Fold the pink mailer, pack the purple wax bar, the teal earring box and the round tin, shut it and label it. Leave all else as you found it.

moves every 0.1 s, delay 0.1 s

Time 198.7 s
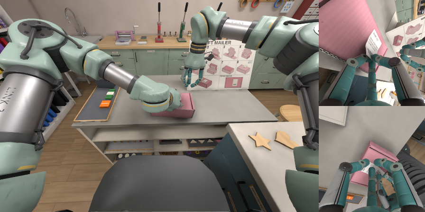C546 R539576363499600496492496400014t500485647i513507647m487507646e586521312 L522588345540566564506428569000t500509646i505498646m494497646e435521317 E500545

hold
R483503496499500500500
R468507494498500500500 L500499498
R460511492497500500500
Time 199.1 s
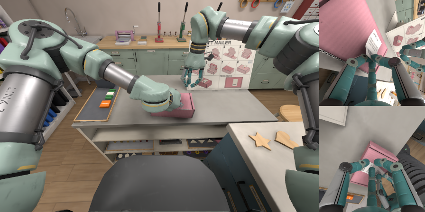C546 R539576363499600496492496400014t500485647i513507647m487507646e586521312 L522588345540566564506428569000t500509646i505498646m494497646e435521317 E500545

R463513492
R473516492 L499498498
R481519492501500500500
R488520493502500500500 L500498498
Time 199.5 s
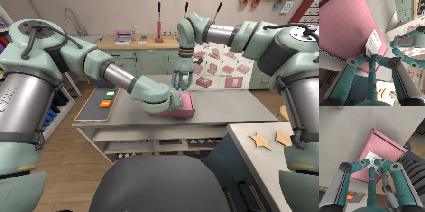C546 R527580361499600494492493401014t500485647i513507647m487507646e579524315 L522588344540566564506428569000t500509646i505498646m494497646e436521317 E500545

R492519494503500500500
R495518495503500500500
R498516496
R499513497502500500500
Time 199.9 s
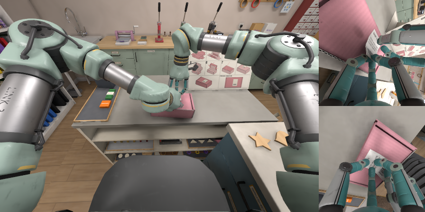C546 R524587359499600496492496400014t500485647i513507647m487507646e579527317 L522588344540566564506428569000t500509646i505498646m494497646e435521317 E500545

R500510498 Lt500488494i485508490m514508491
R500505498 Lt500496498i495503497m505503497
Lt500501500i501500500m499500500
Lt500502500i502499500m498499500
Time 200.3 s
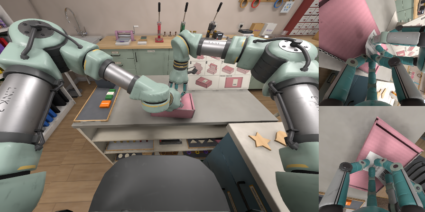C546 R523590359499600498492498400013t500486646i513507647m487507646e580530317 L522588344540566564506428569000t500509646i505497646m494497646e435521317 E500545

Lt500503500i503498500m497499500
Rt500499501 Lt500504500i504498500m497498500
Rt500498501 Lt500505500i508496500m496498500
Ri501501500 Lt500503500i509495501m496498500
